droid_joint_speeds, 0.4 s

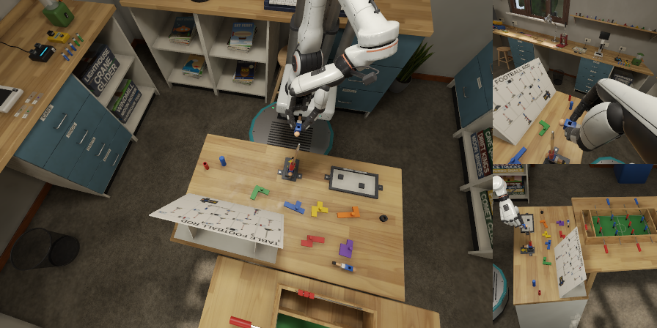R joints -24 -15 108 -78 103 92, 512 4 327, 42 -4 -91, 1 -100 4, 3, tips 22 49 176, 23 82 177, 10 64 89, -14 61 79, -31 59 72. Torso joints 386. Base. Camera 947 -27 958, -38 -15 -91, -23 97 -6

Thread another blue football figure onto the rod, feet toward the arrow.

[-0.03, 0.05, -0.08, -0.03, 0.11, -0.02, 1.00, 0.000, 0.000, 0.000, 0.000, 0.000, 0.000, 0.000, 0.000, 0.000, 0.000, 0.000, 0.000, 0.000, 0.000, 0.000, 0.000, 0.000, 0.000, 0.000]
